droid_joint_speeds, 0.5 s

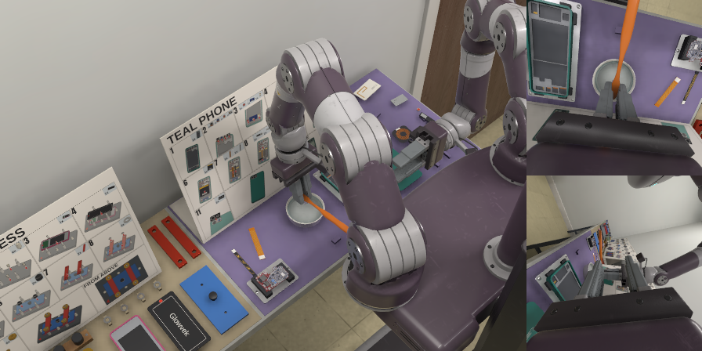R joints 31 55 53 85 -120 -83 80, 272 -93 134, 0 100 -1, 1 1 100, 40. L joints -16 49 21 92 7 32 10, 393 74 64, -23 0 -97, 0 100 0, 12. Torso joints 799. Base. Camera -296 679 1401, 48 -35 -81, -63 -77 -4

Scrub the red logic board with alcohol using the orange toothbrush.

[0.00, 0.00, 0.00, 0.00, 0.00, 0.00, 0.00, 0.58, 0.18, -0.25, 0.20, 0.35, -0.05, -0.45, -0.15, 1.00, 0.000, 0.000, 0.000, 0.000]
